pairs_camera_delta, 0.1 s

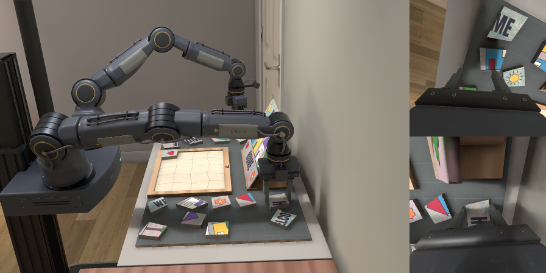R 214 175 1258, 5 89 44, 100 -7 3, 54. L 136 -62 1770, 5 92 39, 26 37 -89, 66. Base. Camera 697, -6 -92 -39

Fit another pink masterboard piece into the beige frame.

R: position x=+0 y=-5 z=-2 rotation rx=+0.0 ry=+0.0 rz=-0.1 grip=-1 | L: position x=+0 y=+0 z=+0 | base forward=+0 left=+0 turn_left=+0.0
